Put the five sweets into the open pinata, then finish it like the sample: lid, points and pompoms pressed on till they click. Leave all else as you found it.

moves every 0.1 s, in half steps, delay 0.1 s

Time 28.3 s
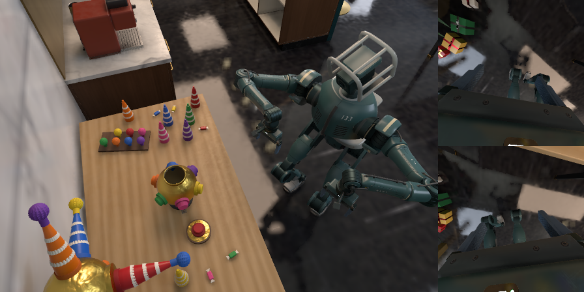C555 R556802464500600500432500573110e528760533 L617801384499600499432500574110e691758376

hold
R500494500 L500494500
R500482500e500482500 L500482500e500482500
R500464500e500464500 L500464500e500464500
R500452500e500452500 L500452500e500452500
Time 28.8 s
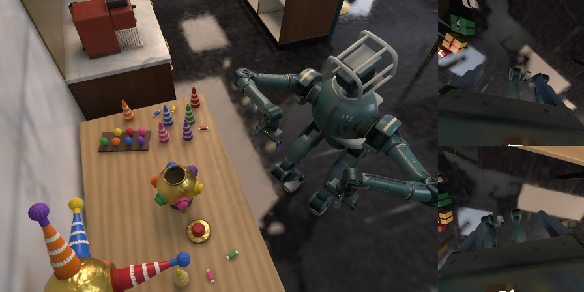C555 R556800464500600500432500573110e528758533 L617798384499600499432500574110e691757376

R500446500e501450498 L500446500e500452500
R500448500e501452498 L500448500e500454500
R500454500e500456500 L500454500e500456500
R500458500e500458500 L500458500e500456500
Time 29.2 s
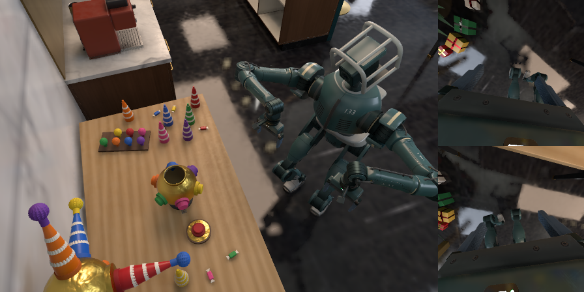C555 R556789464500600500432500573110e528748533 L617788384499600499433500574110e691747376

R500466500e500460500 L500466500e500458500
R500478500e499470502 L500480500e501470498
R500494500 L500494500
hold
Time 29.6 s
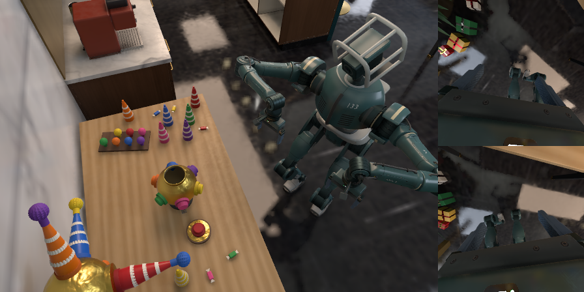C555 R556783464500600500432500573110e528740533 L617782384499600499433500574110e691739376

hold
hold
R500498500 L502496501
R497494505496500500500 L506490501500500504500
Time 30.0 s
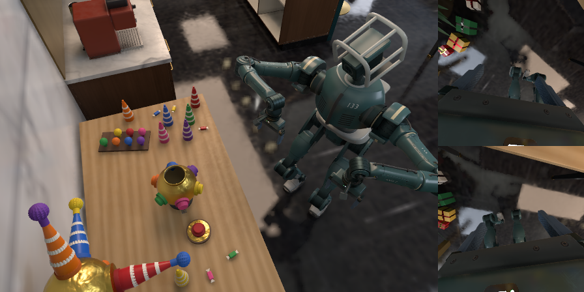C555 R556783464500600500432500573110e528740533 L617782384499600499432500574110e691739376

R495486513490500501500 L512482502499502511500
R491474525479498505500 L525464504498504521500
R486464535471496507500 L536450506497504530500
R482458542467496507500 L545440506496506537500
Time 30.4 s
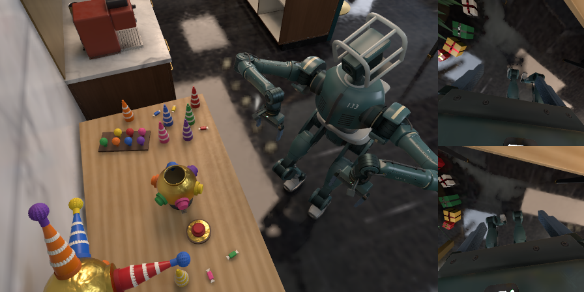C555 R554780467498599490431506572110e528740539 L621777385489599498434494575110e697740377

R481454544466498509500 L546436507497506539500
R481454544464498508500 L545434506497506539500
R483452545464496508500 L545432506498506538500
R483452545464496508500 L546432507496506537500
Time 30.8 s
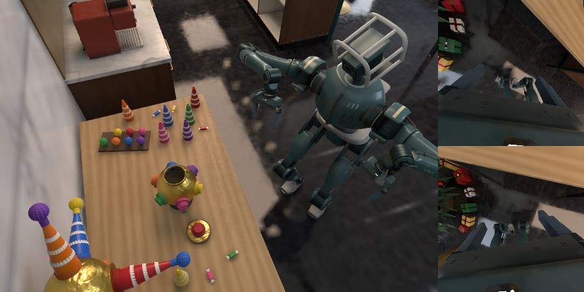C555 R550770476493593465429520567110e531743561 L631763386462592496441479578110e717744383

R481450544464496508500 L546432507495506538500
R480450546464496508500 L546432507497506539500
R482450547464496508500 L546432507498506538500
R482450547465498506500 L543438505498506533500
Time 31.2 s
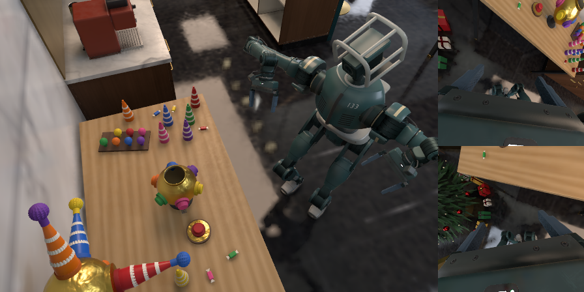C555 R547761484490582444426532559110e542748583 L639751387441580496451468581110e732752393

R482450547465498506500 L537446504498504529500e527532530
R480450546464496508500 L524462502498502521500e516528517
R482450547464496508500 L515476501498502512500
R481448549464496508500 L506490501499502506500
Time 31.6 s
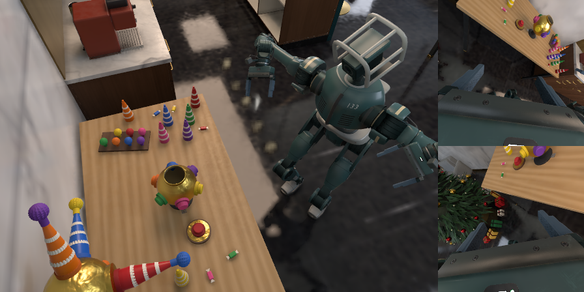C555 R543749495488562422422543546110e559755599 L647739389424565496462460583110e739758400

R482450547464498508500
R483456543468498508500e552542521
R487462536475498505500
R491472525482498504500
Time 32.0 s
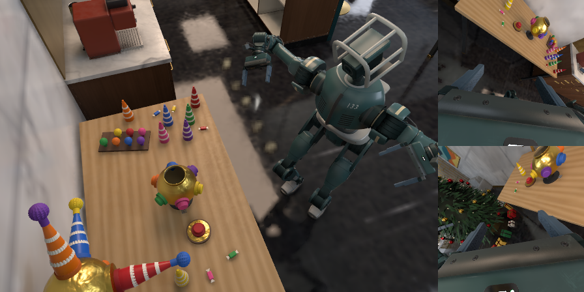C555 R539739505487541410419548533110e573763607 L648738389423564497463460584110e739759400

R494484515489498503500
hold
R499498502498500499500
hold
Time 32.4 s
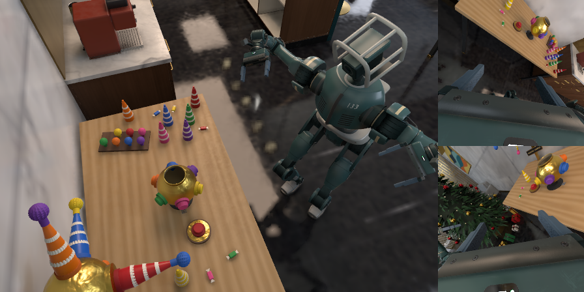C555 R538736508488534407418550529110e576767607 L648739389423564497463460584110e739759401

hold
R498510499507502495500
R496520498515506490500
R495534497524512481500
R494546499533516477500
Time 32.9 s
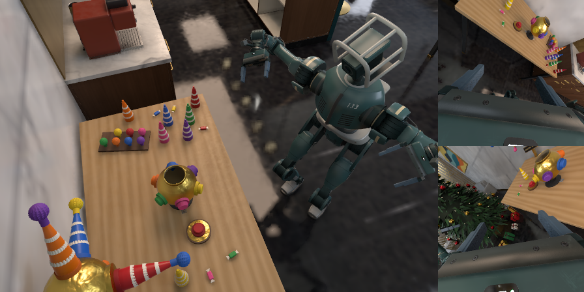C555 R538738507487539409421551533110e575765607 L648739389423564497463460584110e739759400

R491554500539520473500
R491556500539522473500
R491556500538524475500
R493554501539526478500
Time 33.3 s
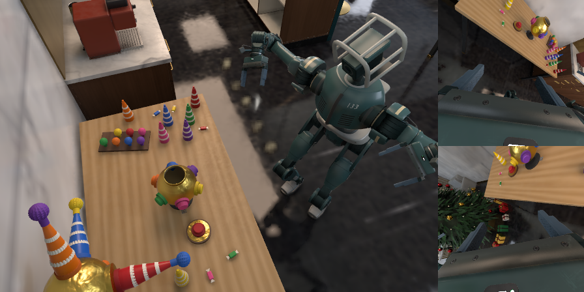C555 R536749507485563424436553556110e569759605 L648739389423564497463460584110e739759400

R491552500541530479500
R490552501540532481500
R492552502538532484500
R494550503537532486500
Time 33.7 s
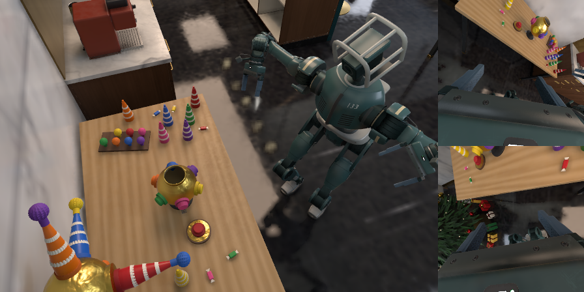C555 R534760507483584448458541581110e558753599 L648739389423564497463460584110e739759400

R494546503535532489500
R492540502532528492500
R495530502523520494500
R497518501515514497500
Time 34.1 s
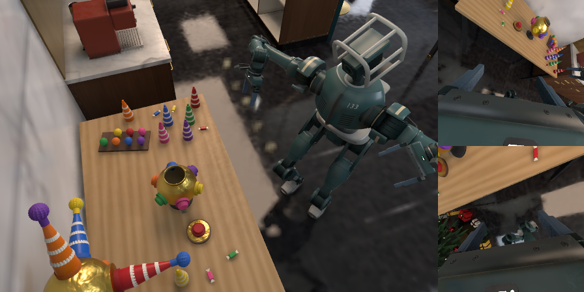C555 R533769508481595475480521596110e547751589 L648739389423564497463460584110e739759400

R499508502
hold
hold
hold
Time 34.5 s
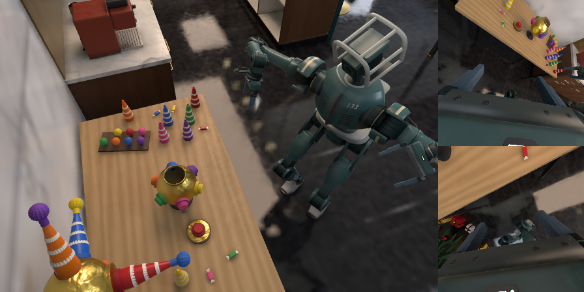C555 R532772508481597483486515598110e544751586 L648739389423564497463460584110e739759400

B502500498
B509501494
B520501487
B531501480
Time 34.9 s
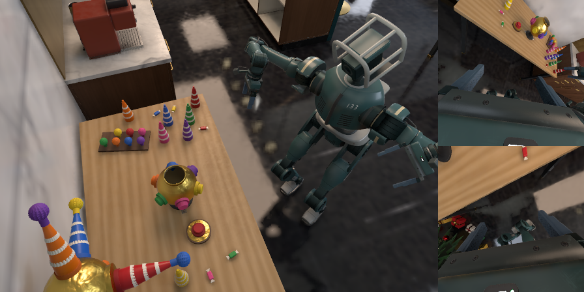C555 R531772508481597483487515598110e544751586 L646738387423564497464460584110e738759399

B541501473
B550502467
B557502462
B563502458
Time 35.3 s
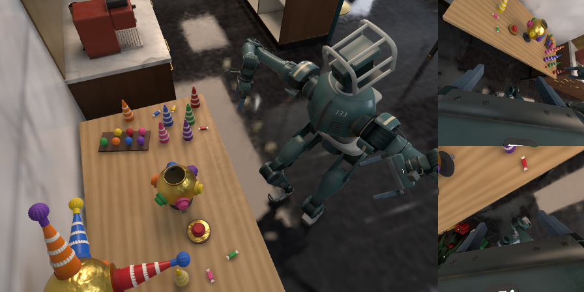C555 R519772506479597484495515599110e539751583 L623739376423564504471460587110e719759382

B567501455
B570501454
B571501453
B570502453
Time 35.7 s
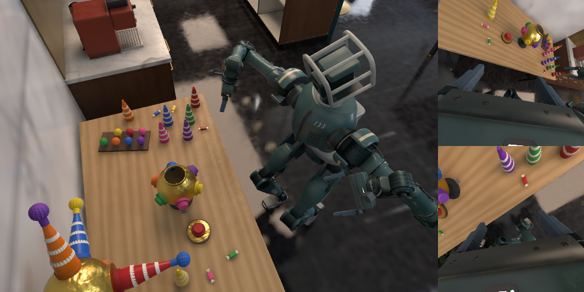C555 R499772504478597487508515599110e530751578 L586739362424564514482460590110e683759356

B568502455
B563501458
B558501461
B550501466
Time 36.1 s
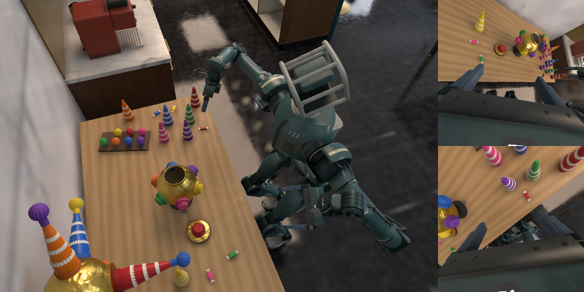C555 R480772505476597490520515597110e520751574 L548739352427564524494460591110e643759334

B542502472
B533502478
B523501485
B512500492
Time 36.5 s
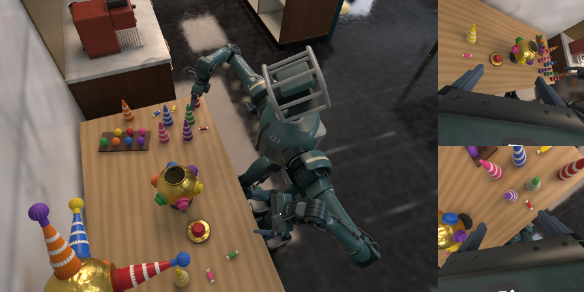C555 R469772506476597492528515595110e513751572 L524739350429564529501460591110e615759323

hold
hold
hold
hold
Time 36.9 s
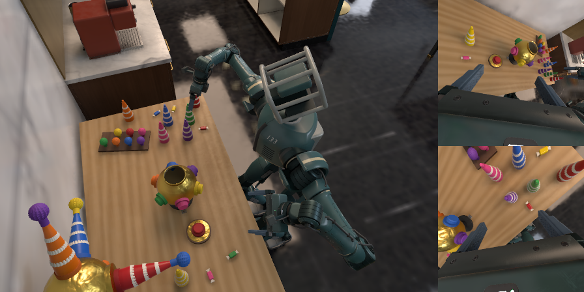C555 R468772507475597492529515595110e512751572 L522739350429564530502460591110e610759322

hold
hold
L494514496494504498460
L485532489486510495460
L471556480477518491460
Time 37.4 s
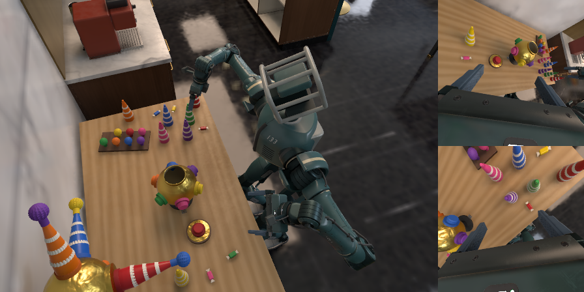C555 R468772507475597492529515595110e512751572 L522739349430565529502461592107e610759322

L462574472469524488460
L456588467463530486460
L456592465463534486465
L456592467465534484500
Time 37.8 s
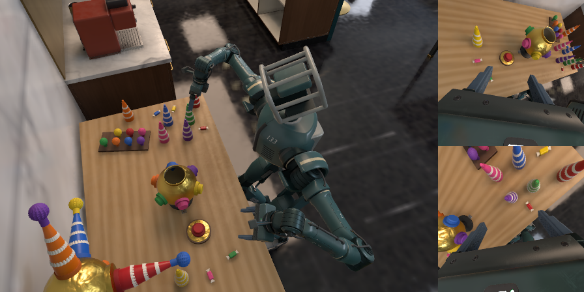C555 R468772507475597492529515595110e512751572 L515754344440576525516480597071e607756320

L458592468467534484500
L458590468467536484500
L458590466469538482500
L456590465471540480500
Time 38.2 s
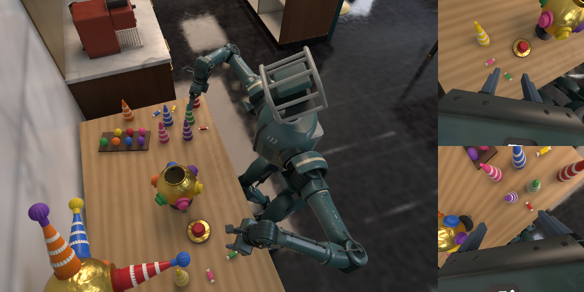C555 R468772507475597492529515595110e512751572 L506773337456588519539500592045e599753317

L458590466473540480500
L458588468475540481500e428488494
L460588468477540479500e426490496
L460588468479542479500e422496500
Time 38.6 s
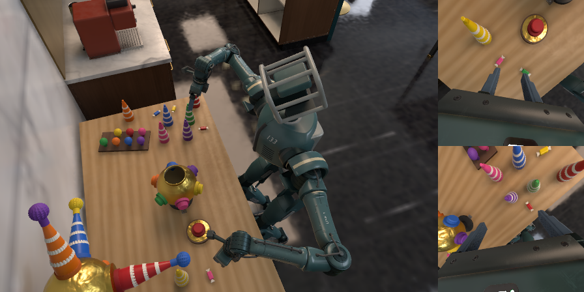C555 R468772507475597492529515595110e512751572 L497792330474596512564508576045e585751315

L464590468481542477500e416500505
L468584472483538479500
L473574476487534481500
L485556487491526487500
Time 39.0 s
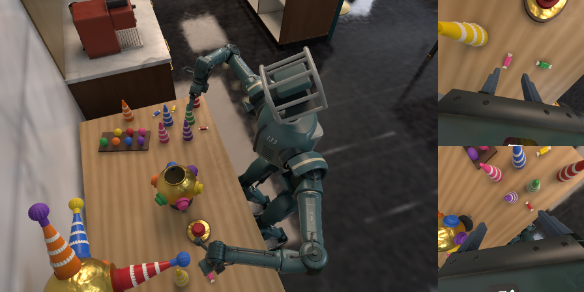C555 R468772507476597492529515595110e512752572 L489810324492600504585504553045e568750316

L494536494494516492500
L500516498
hold
L500500500500500500500
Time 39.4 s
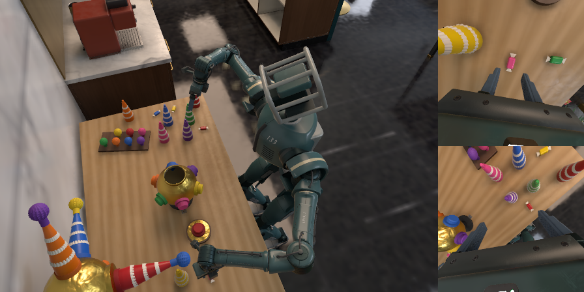C555 R468772507475597492529515595110e512752572 L487818322500600500591500541045e561752317

hold
hold
L498514500
L496530502
L496546504
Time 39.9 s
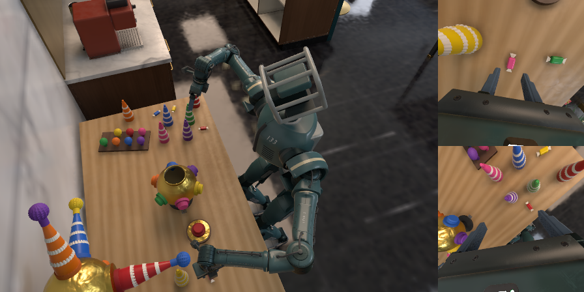C555 R468772507475597492529515595110e512752572 L486819322500600500591500541045e560752317

L496554504
L500558502500502500500
L500552500
L500536500
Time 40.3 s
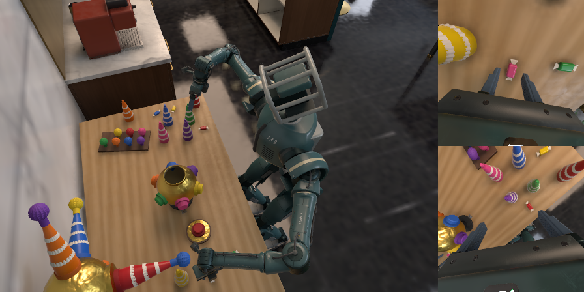C555 R468772507475597492529515595110e512752572 L486830323500600500591500541045e558756318

L500522500
L500510500
hold
hold
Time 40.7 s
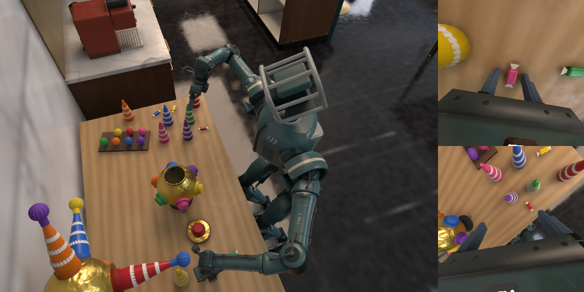C555 R468772507475597492529515595110e512752572 L486835323500600500591500541045e557758318

L500500500500500502470
hold
hold
hold
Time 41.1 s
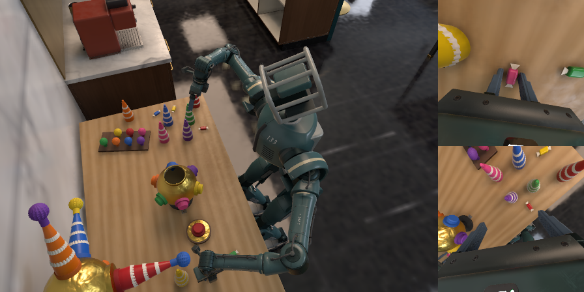C555 R468772507475597492529515595110e512752572 L486835322499600500591500541029e558758318

hold
hold
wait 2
L500482500
L500460502e502480498
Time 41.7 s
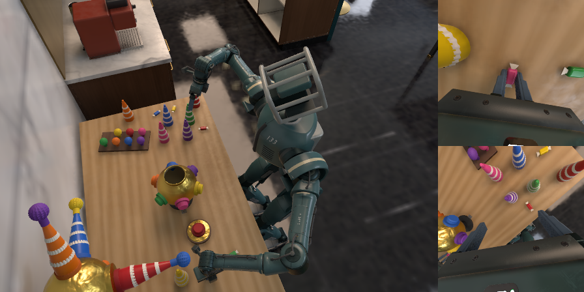C555 R468772507475597492529515595110e512752572 L486835322499600500591500541019e558758318

L496428508
L493408516500500498500
L486400531
L480400543500502498500
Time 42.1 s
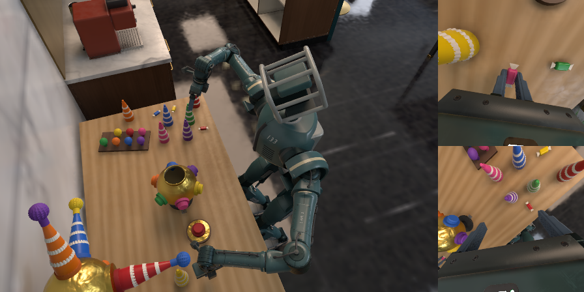C555 R468772507475597492529515595110e512751572 L485822324499600500591500541019e559753317

L477404555500504500500e473462510
L474406561
L472412567500502500500
L470416570500504498500
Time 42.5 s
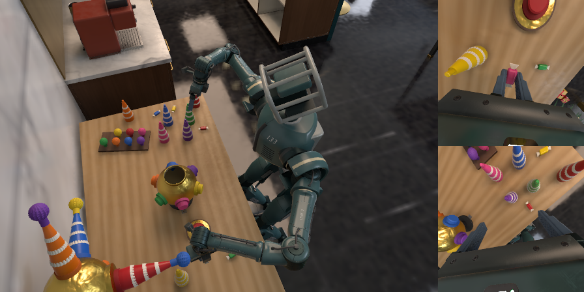C555 R468772507475597492529515595110e512751572 L481802335500600500592500539019e554746319

L470422574
L468424576500502500500
L465430580500502500500e448460537
L463434584500504500500e443458545
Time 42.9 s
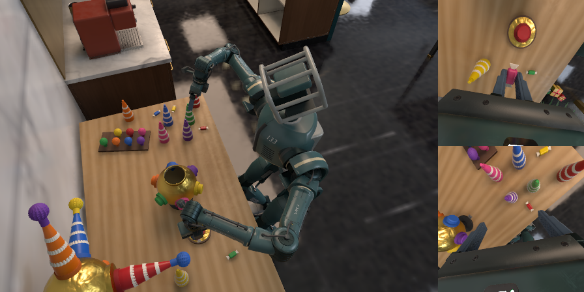C555 R468772507475597492529515595110e512751572 L474785350500600500593500537019e544739325

L463440588e441462551
L463446592500502500500e443468555
L461452594500502500500e442470561
L460460598500504500500e442474567
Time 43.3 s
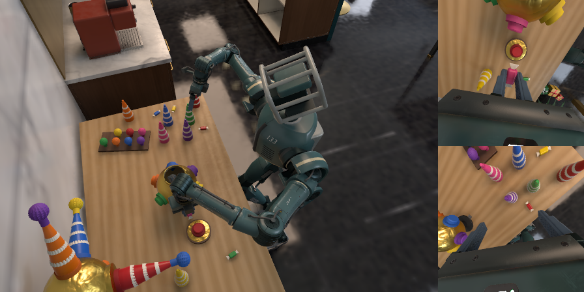C555 R468772507475597492529515595110e512751572 L467773368501600500593500535019e532731335

L458468600e444478573
L458480602e445484579
L456494604500502502500e447494581
L458508602500504502500e451500581
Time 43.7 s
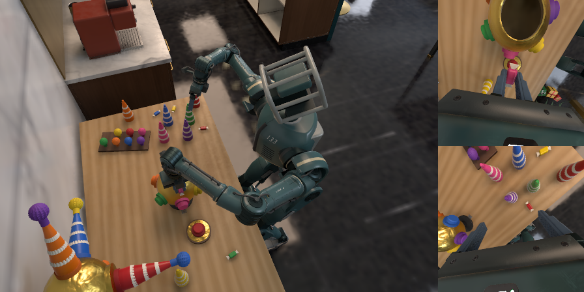C555 R468772507475597492529515595110e512751572 L458766389501600500594499534019e520726350

L463528590e458510574
L470542574502502500500e467518558
L479542547
L491532522500502502500
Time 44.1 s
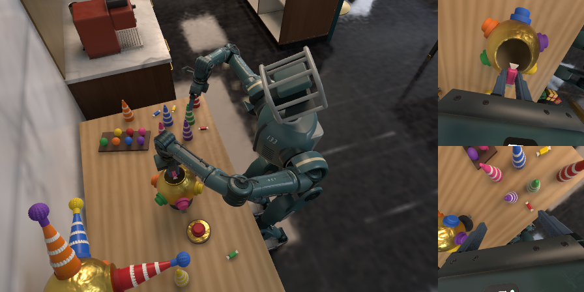C555 R468772507475597492529515595110e512751572 L450770407501600500595499532019e511728366

L498518506
hold
hold
hold
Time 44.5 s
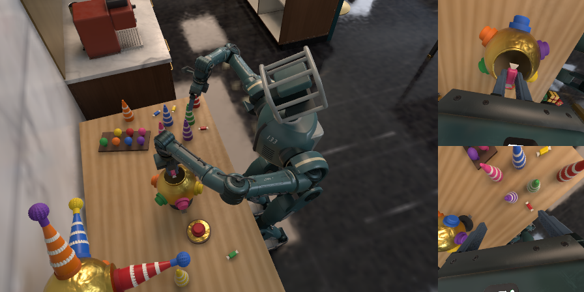C555 R468772507475597492529515595110e512751572 L449775411500600500595500531019e509730367

L502518502
L504538506
L504556504
L502560502
L500564500e496526492
